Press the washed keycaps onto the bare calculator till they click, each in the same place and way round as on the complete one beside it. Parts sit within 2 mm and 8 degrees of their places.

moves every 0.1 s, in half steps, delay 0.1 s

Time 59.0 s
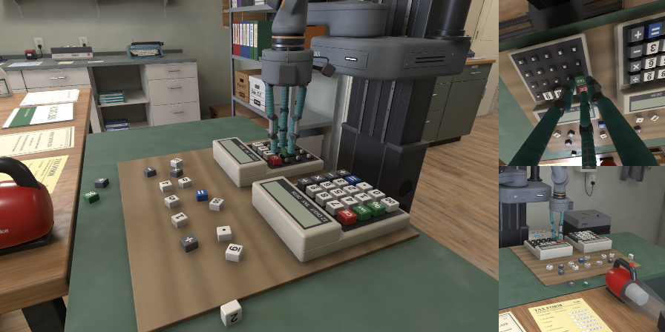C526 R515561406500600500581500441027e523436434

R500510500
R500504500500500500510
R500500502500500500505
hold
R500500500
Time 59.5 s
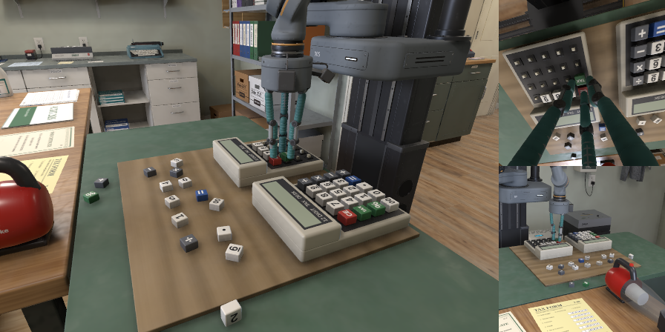C526 R515564406500600500581500441030e523438433

hold
R500498500
hold
hold
R502498502500500500468
R504498501
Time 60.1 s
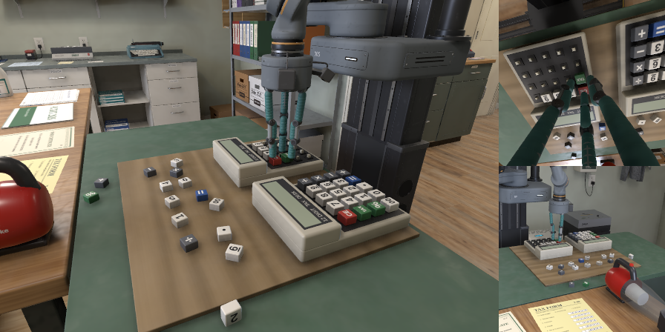C526 R515563406500600500581500441032e523437433

hold
R504500501
R504500501
R504504501
R504508501
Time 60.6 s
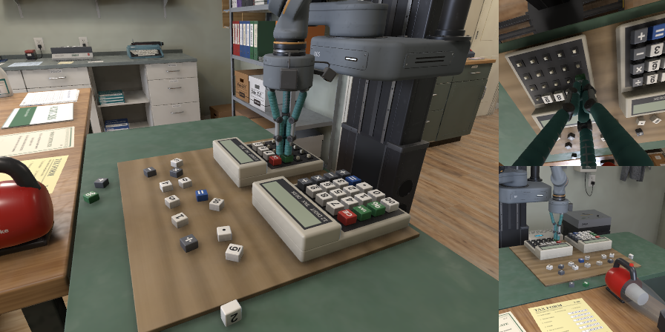C526 R516563407500600500581500441002e523437433

R507510503
R509508505
R507512505
R505518503
hold
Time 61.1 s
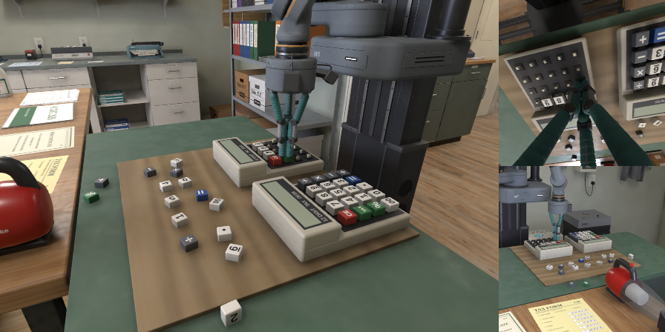C526 R517564407499600499581500441002e524438433

hold
R502498502
R499480496502498498531
R478468467
R455468439500496500500
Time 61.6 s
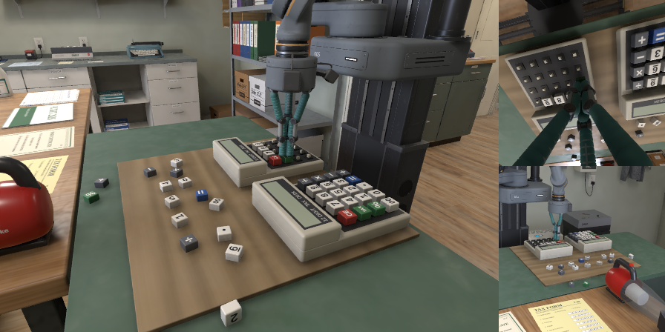C526 R517563407500600500581500441002e524437433

R434482412500492500500
R424496397500492500500
R421502392500490500500
R423506391500490502500
R423508393498492502500
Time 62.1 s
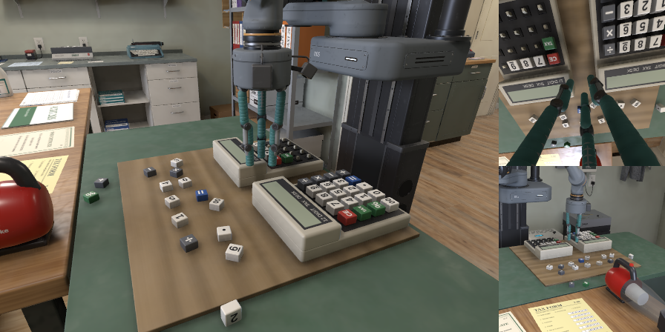C526 R500559383501600500585500447037e512442421

R421512394498492502500
R421516392498490502500e457568424
R423520393498490502500
R431524406496492503500
R442528421496492503500
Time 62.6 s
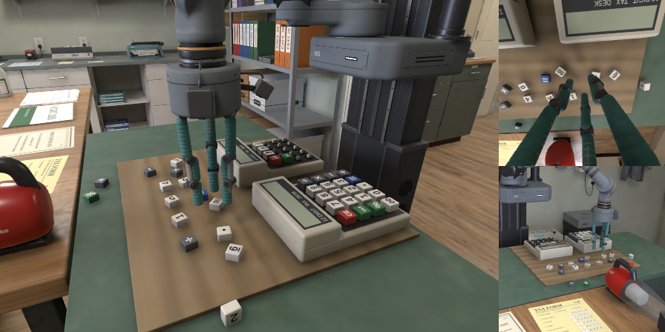C526 R479562355501600501589500454037e499458399

R461528448
R479526473499496504500
R490516491
hold
hold
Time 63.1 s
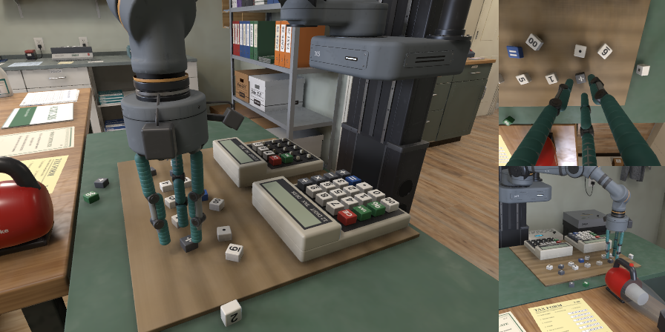C526 R470569342500600501591500458037e496470388

R500500498498500500500
hold
hold
hold
R500508500
R500516500500502500500
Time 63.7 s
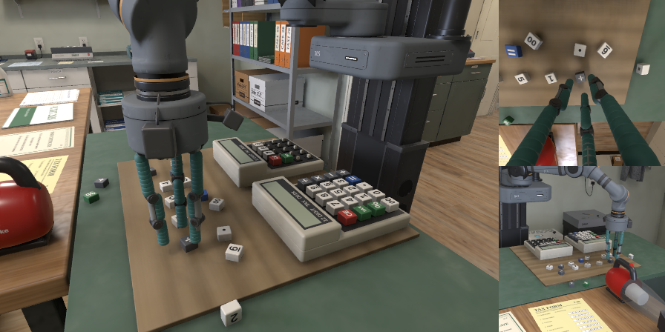C526 R470569342500600500591500458037e496470389

R500518500
R500514498
R500508498
R500504500500500500486
hold
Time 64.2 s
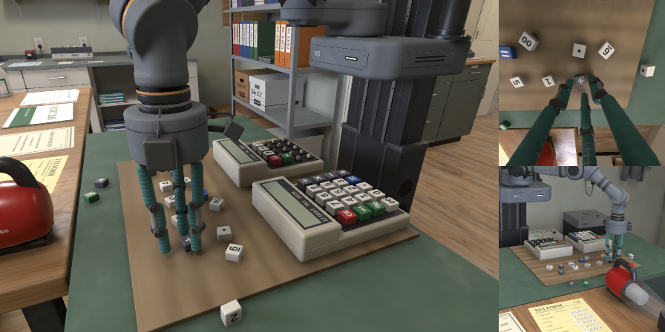C526 R470573342500600500590500457037e495473388

hold
hold
hold
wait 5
R500498500
R501484506500504500500
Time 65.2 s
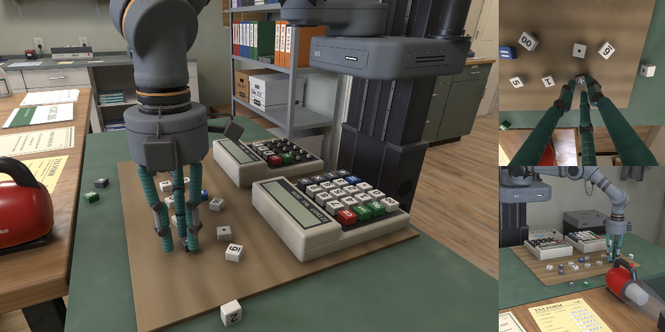C526 R470573342500600500590500457027e495473388

R505468519500508500500
R515454550500520500500
R524448581500532498500
R530452602502544498500
R533460610502554498500e517438588
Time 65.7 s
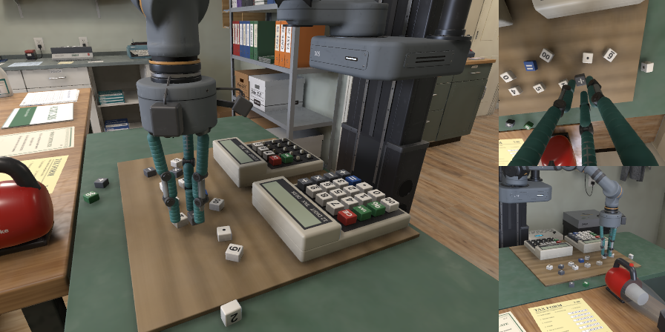C526 R473564352499600499583500445027e497461398

R535468610502560498500
R536472614501560496500
R536474614501560496500
R536474614502560498500
R536474614504560497500
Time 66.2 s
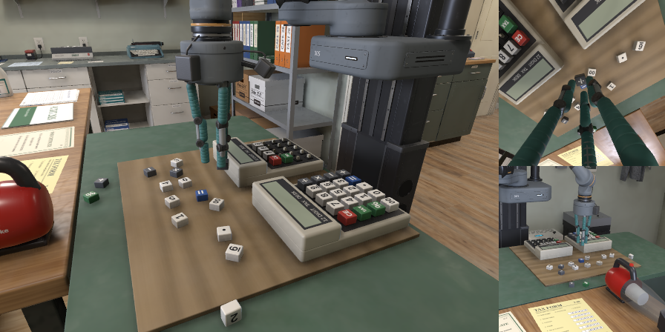C526 R482554382499600499543499410027e503443424

R536476614504560497500
R534480614502560498500
R534486616502560498500
R534496616502558498500
R533508608502558498500
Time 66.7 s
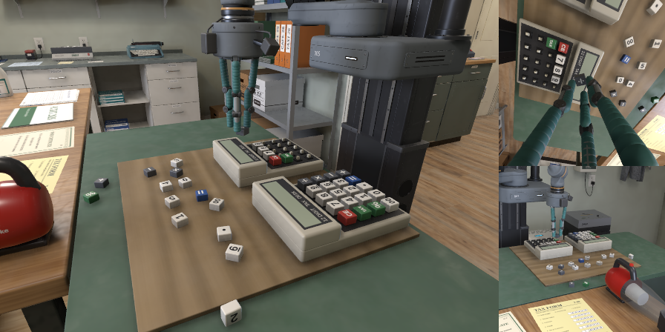C526 R492549413499600499487499401027e513430447

R527528587502554498500
R519544564502546498500e506520521
R508542535502534500500
R502530514500522500500
R500516502500510500500
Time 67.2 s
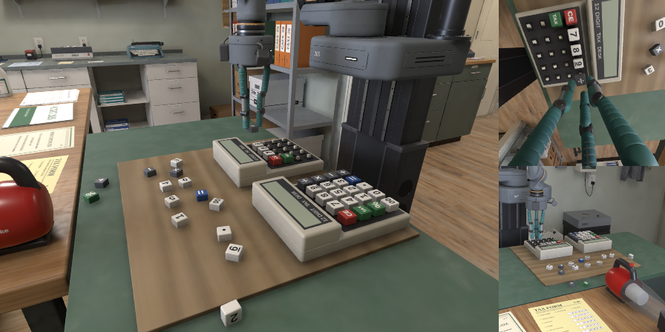C526 R498556434500600500445500417027e517431457

R500506500500504500500
hold
hold
hold
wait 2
R500512500
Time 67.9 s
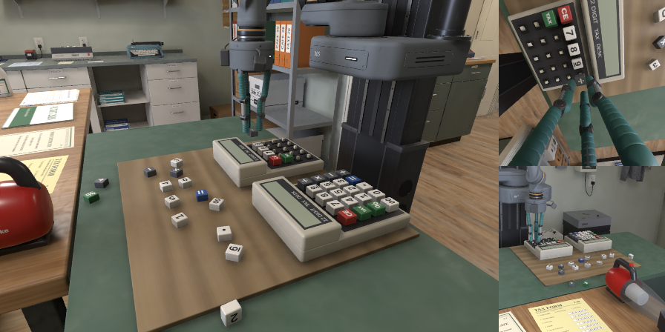C526 R498558435500600500440500420027e516432456

R502522500500502500500
R502526500
R500526500
R500516500
R500506500500500500510
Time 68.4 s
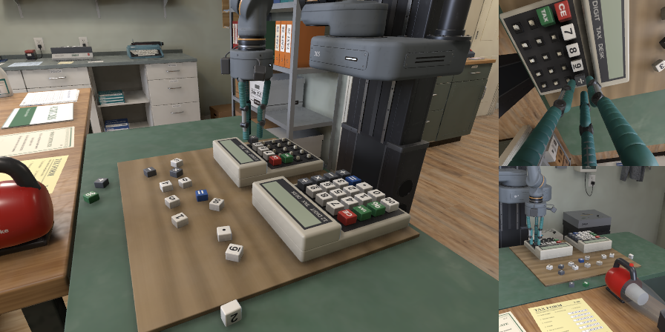C526 R499564434500600500440500420027e514436454

R500500500500500500505
hold
hold
hold
R500496500
R500494500
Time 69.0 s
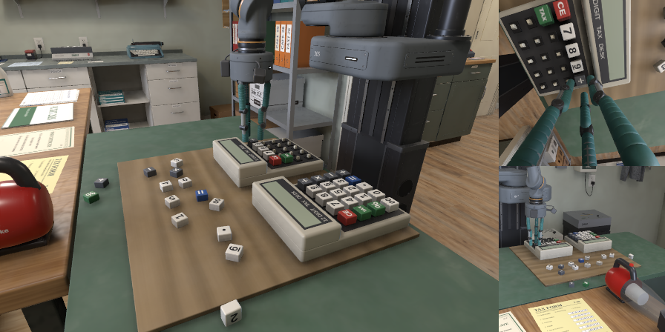C526 R499564434500600500440500420032e514437454

R500494500
R502498498500500500468
R502500498
R502500498
R501500496
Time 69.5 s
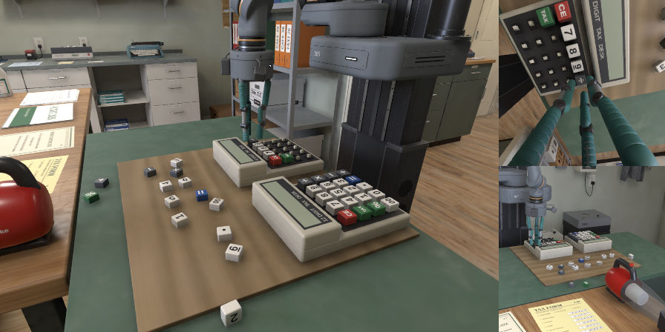C526 R499563434500600500440500420024e514436454

R501500496
R502504498
R501508496
R503508491
R504508489
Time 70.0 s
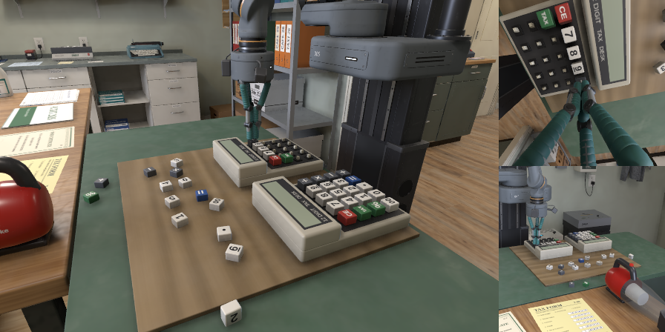C526 R499564433500600500440500420002e514437453

R503512493
R502518498
R502520498
hold
hold
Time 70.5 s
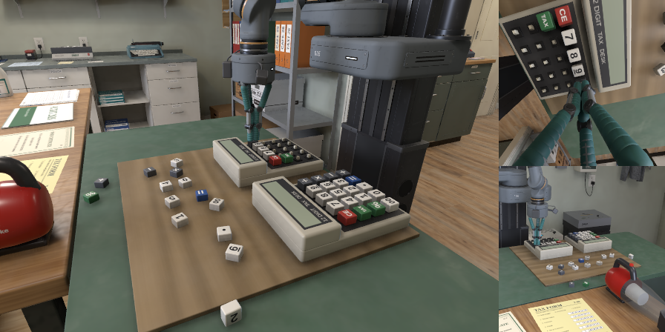C526 R500565433499600500440499420002e514437452

R501496496500496498500
R501468496500490498531
R492426491500474500500
R483402485500458500500
R462428468502442500500
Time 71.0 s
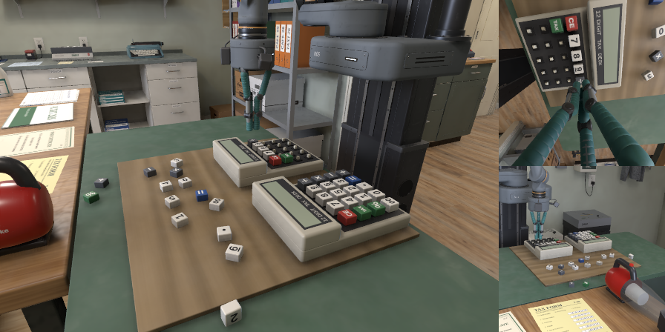C526 R499554431500600499452499412010e516431455

R438472446502430500500
R419512427502424500500
R409534418500424500500
R407540416500424502500e429562431
R406540414498422502500e434566434
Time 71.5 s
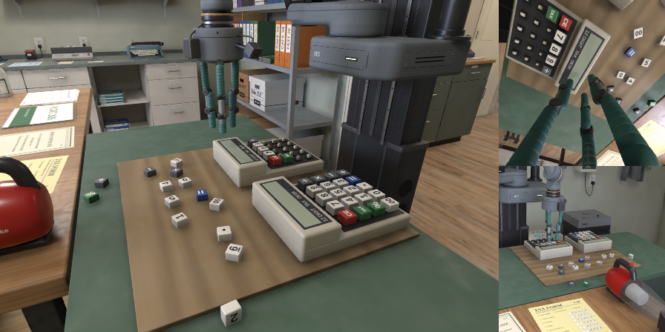C526 R479552414501600500516500401037e505433447

R406542414498424502500
R407546416498426502500
R416548425499430504500
R429544439499438504500
R453534459497454505500
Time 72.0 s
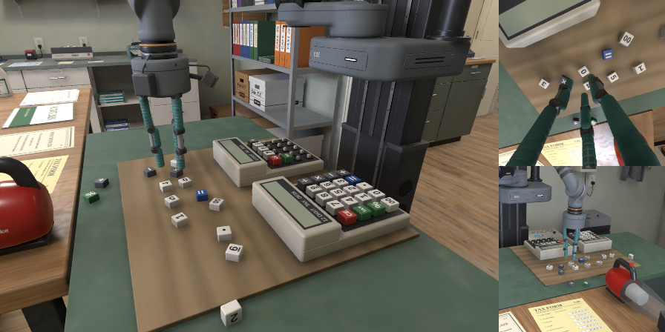C526 R456564392501600501576500435037e487452427

R474526478496470503500
R488514492498486502500
hold
hold
hold
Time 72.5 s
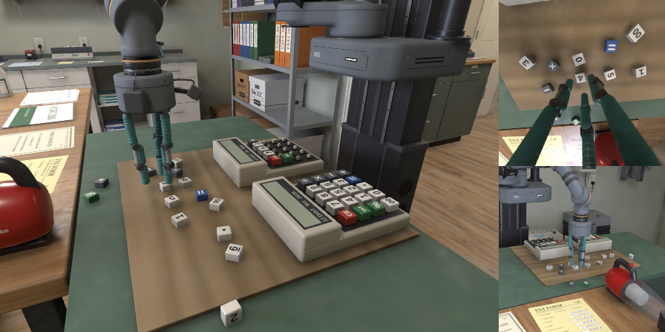C526 R450569388500600500587500450037e482459422

hold
R500508500
R500514498
R500516498
R500514500
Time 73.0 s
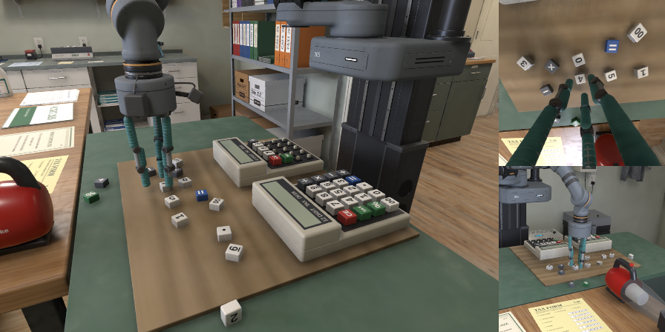C526 R451571388500600500587500450037e482460421

R500510500
R500504500500500500486
hold
hold
hold
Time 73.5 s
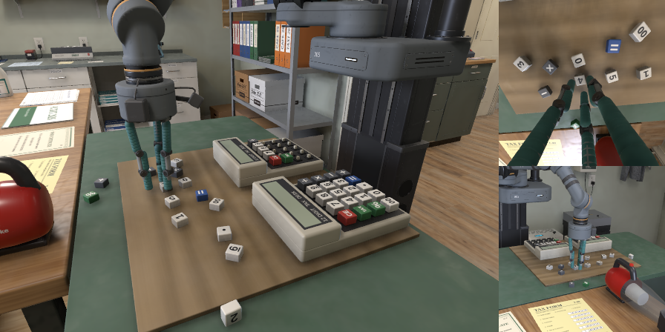C526 R451572388500600500587500450027e482462421

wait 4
R500498500
R500482500
R504462501
R518438509500502500500
R538424518
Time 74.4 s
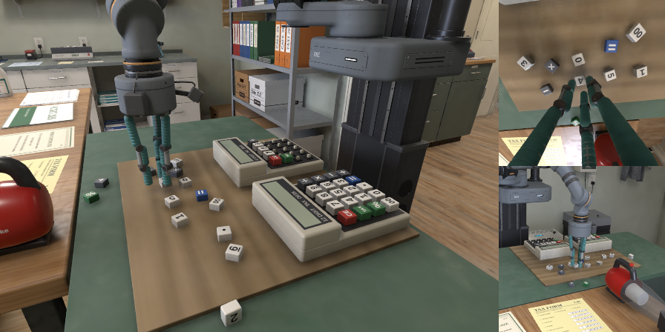C526 R451568388500600500587500450027e483459422

R568440529500504500500
R593468537e559448537
R605488543502506498500e564462540
R609494546e562462532
R611496546502506498500e564458528
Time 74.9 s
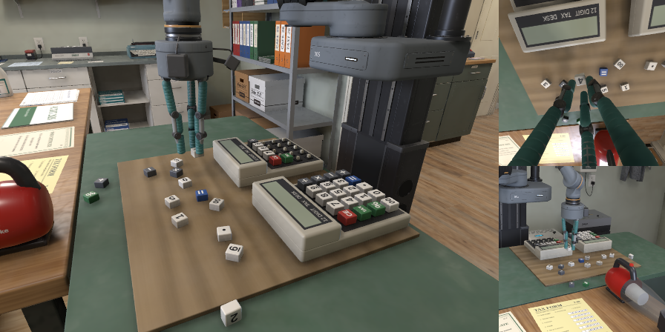C526 R470556396499600500585501447027e497443432

R611498544502506498500e566468527
R611500544501506496500
R609502546
R594506541500504498500
R576510532502506498500
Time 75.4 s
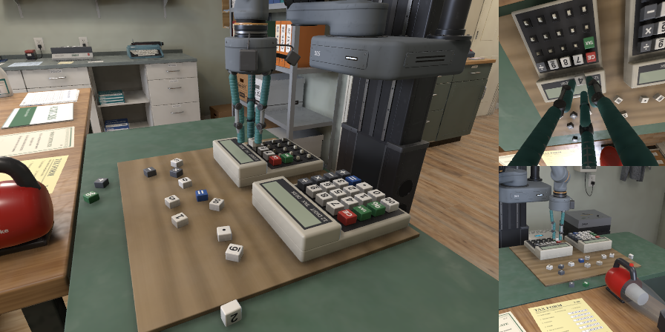C526 R500555408499600500582500443027e515433439

R552514520502504498500
R528514511
R511510506
hold
hold
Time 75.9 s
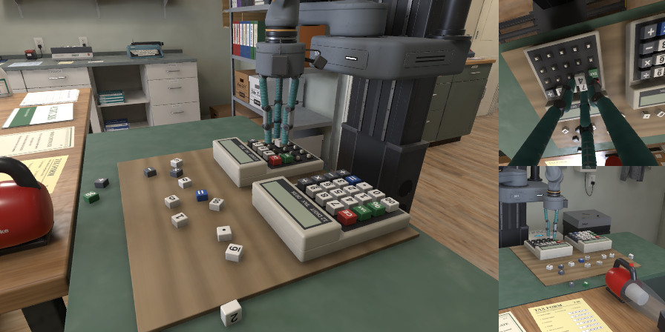C526 R513558413500600500581500441027e522432440

hold
hold
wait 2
R500504498500502500500
R498510498
R498516498500502500500
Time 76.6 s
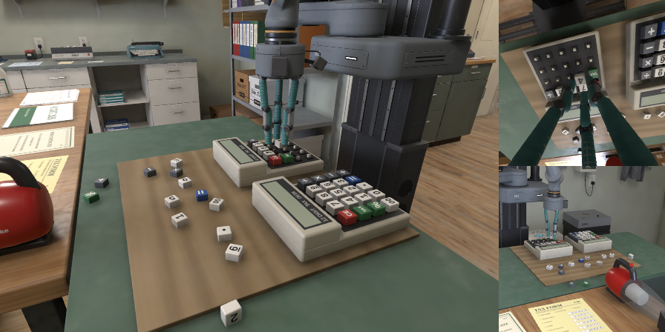C526 R513559413500600500580500440027e522433440

R498518498500502500500
R500518500
R500518500
R500512500
R500504500500500500510
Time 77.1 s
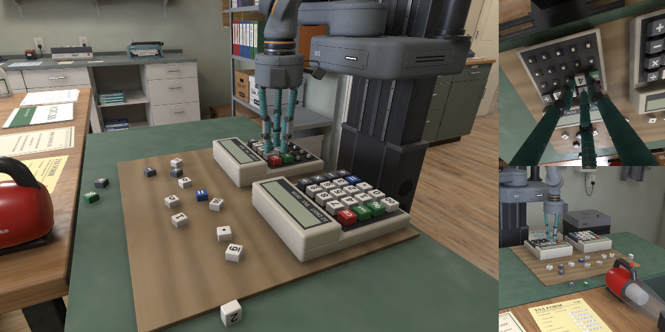C526 R512564413500600500580500440027e521436437

R500500500500500500505
hold
hold
hold
R500498500
hold
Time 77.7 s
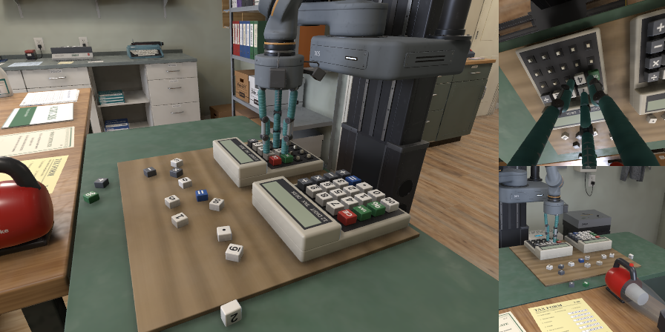C526 R512564413500600500580500439032e521437437

R502498500
R502498502500500500468
R502498502
R504500501
R504500501
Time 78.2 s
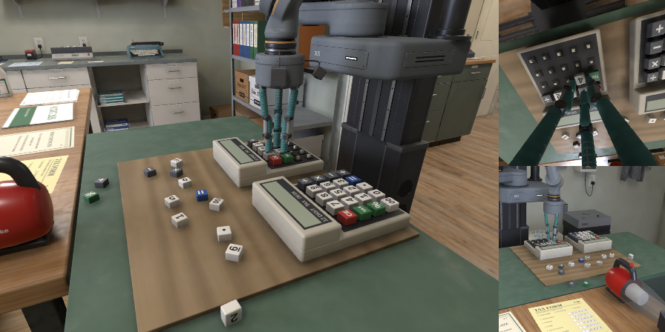C526 R513563413500600500580500440020e521436437

R504500501
R504504501
R504508501
R507510503
R509508505
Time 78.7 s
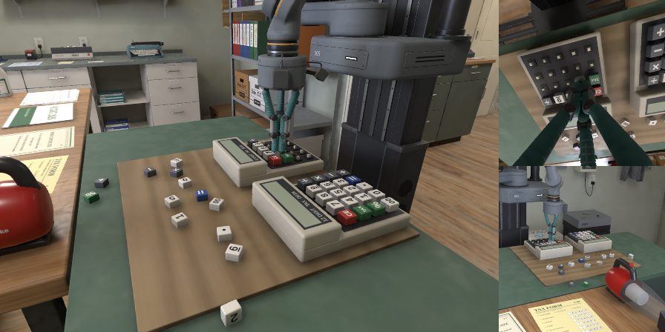C526 R514564413500600500580500439002e522436437

R507512505
R505518503
R505520503
hold
hold
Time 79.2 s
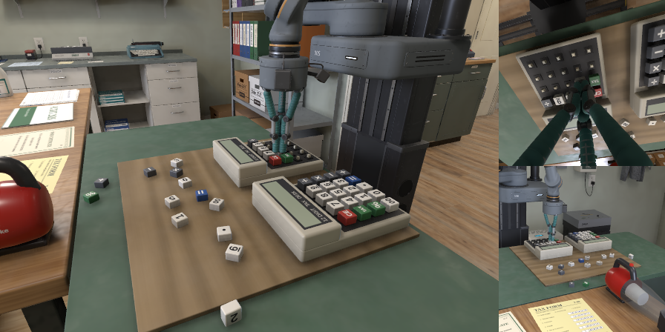C526 R515565414499600500580500439002e522437436

R505500503
R500484500502498498531
R475470482500496500500
R447466464500494500500
R424476444500490500500
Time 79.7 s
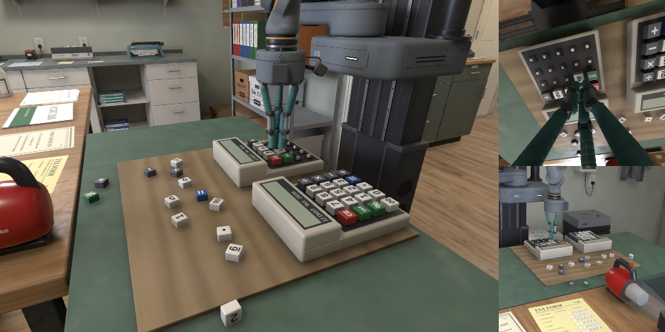C526 R511560411500600500581500441013e521435438

R407490431500488500500e444526471
R400498426500488500500
R400502428500488500500
R400504428498488502500
R400510428498488502500
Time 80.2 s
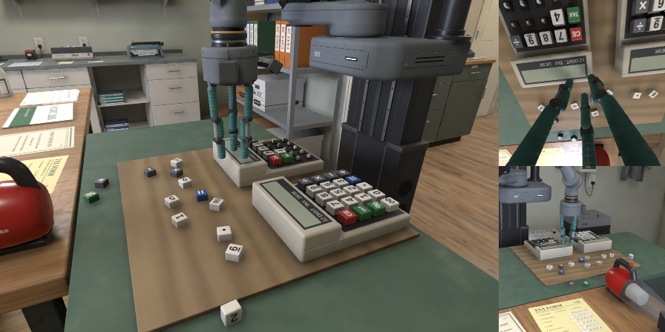C526 R486558393501600501587499450037e506441429

R401514430498488502500
R405522431498488502500
R417530439499488504500
R435536452499490504500
R461534472499492504500
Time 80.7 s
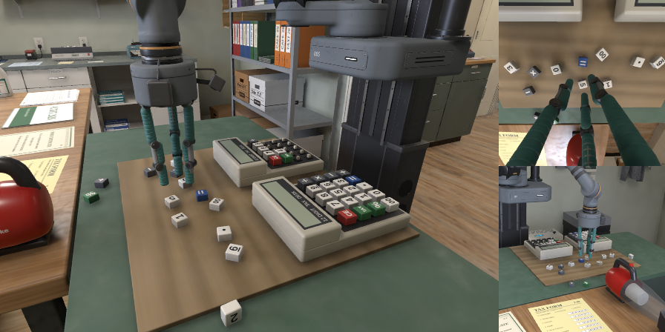C526 R461564375501600501592499460037e490455415

R482528487
R493516495498498502500
hold
hold
hold
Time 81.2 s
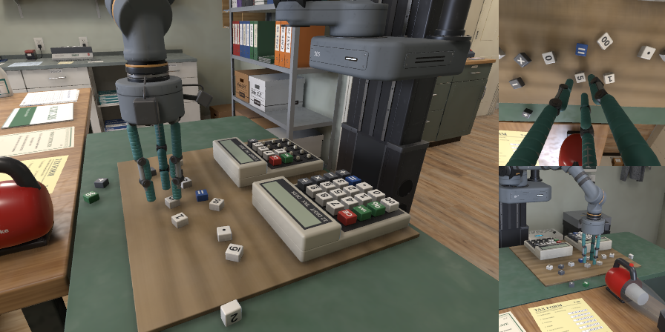C526 R457569372500600500593500463037e486461410

hold
R500508500
R500516500500498500500
R500518500
R500514500
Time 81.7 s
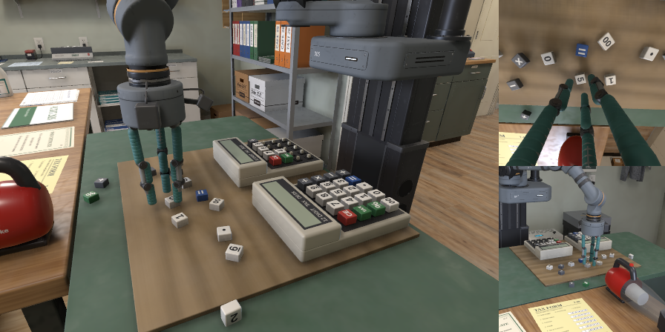C526 R457571372500600500593500464037e486463410

R500508500
R500504500500500500486
hold
hold
hold
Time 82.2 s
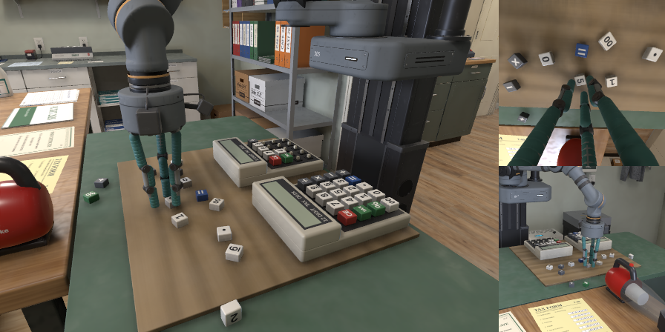C526 R457573372500600500593500464027e486464410

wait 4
R500498502
R503482504500504500500e506492513
R508464509500512500500e512474520
R529444528500528500500
R553436548500544498500
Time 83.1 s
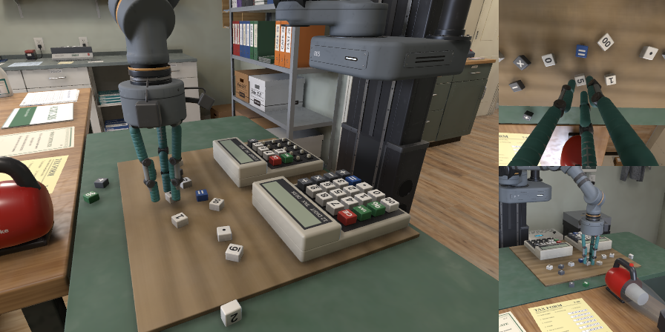C526 R458569373500600500592500460027e487461412

R572444567500562498500
R582462579502578498500
R587478585502582498500
R589486584501582496500
R589492584501584496500e557462561
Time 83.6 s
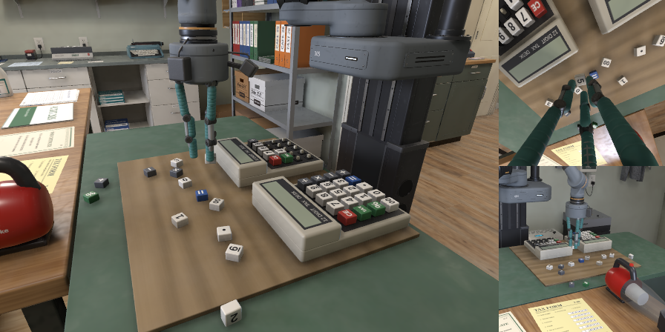C526 R477556391499600499553500415027e500442428

R589496584501584496500e559468561
R590498586502582498500
R585502583502582498500
R575506572501576496500
R563510560501566496500
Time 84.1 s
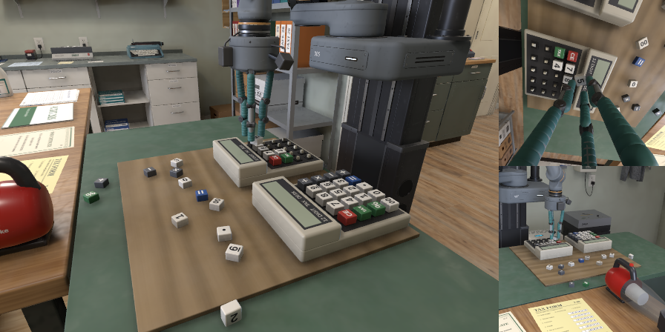C526 R501555414499600499478499403027e517433444

R541514540502550498500e520494509
R522516521500532500500e503498491
R509510507500516498500
R502504502
R500500502502500500500
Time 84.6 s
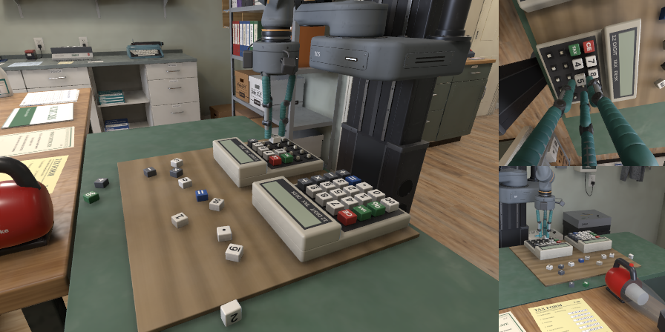C526 R511558423500600499441499419027e522431447

hold
hold
hold
hold
hold
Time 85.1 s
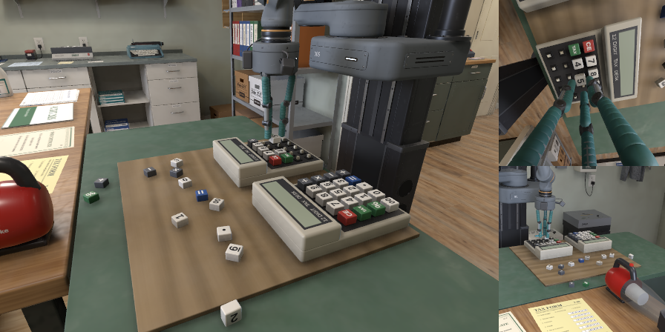C526 R511558424500600500441500419027e522431447

R498512500
R498522500500502500500
R498526500
R500522500
R500514500
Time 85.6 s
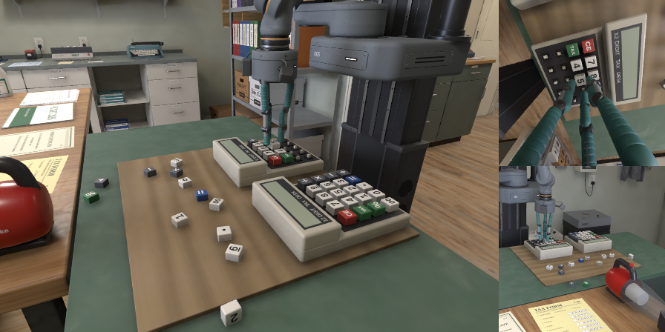C526 R511563424500600500440500420027e521434445

R500504500498500500510
R500500500500500500505
hold
R500500500500500500500
hold
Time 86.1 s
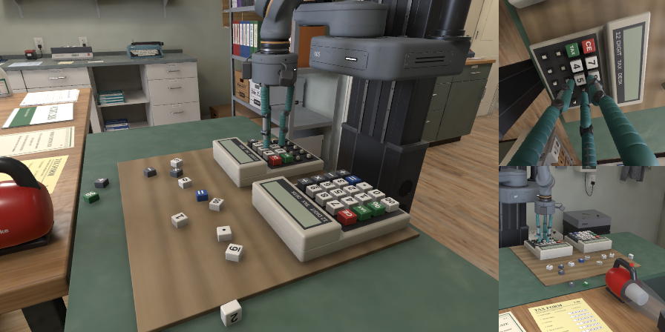C526 R511564424500600500440500420032e520435444

R500498500
hold
R500498498
R502498498500500500468
R502498498
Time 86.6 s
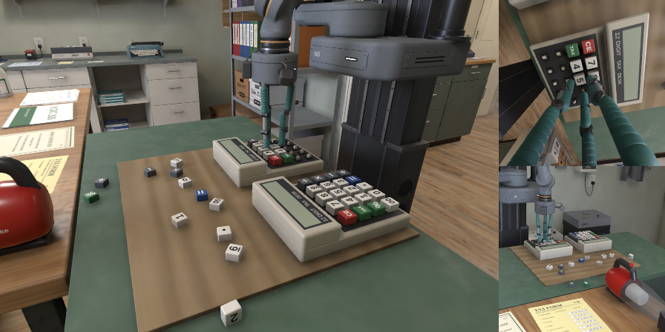C526 R511563423500600500440500420032e520435444

R502500498
R501500496
R501500496
R501504496
R501508496
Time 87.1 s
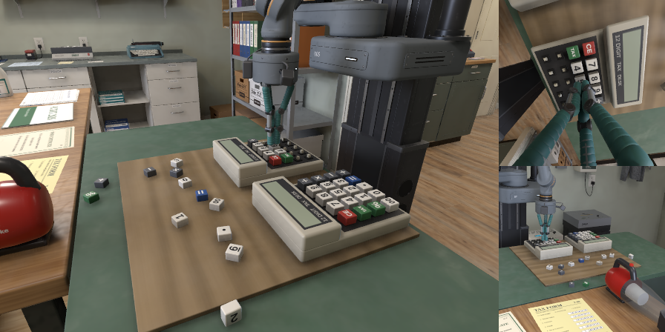C526 R512563423500600500440500420002e521435444

R503510493
R505508491
R505514491
R503520493
hold
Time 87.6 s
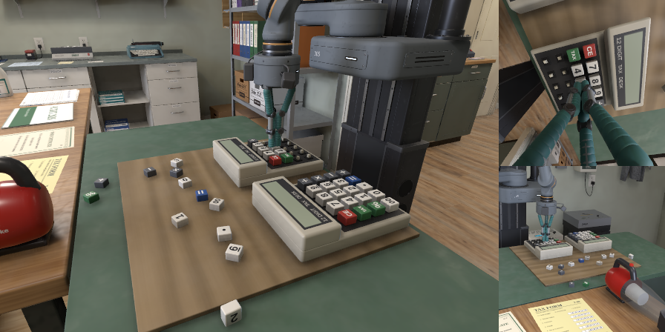C526 R512564422500600500440500420002e521436442

hold
R501518494
hold
R501516494
R501500494
R500484488500502500531
R494470465500510500500
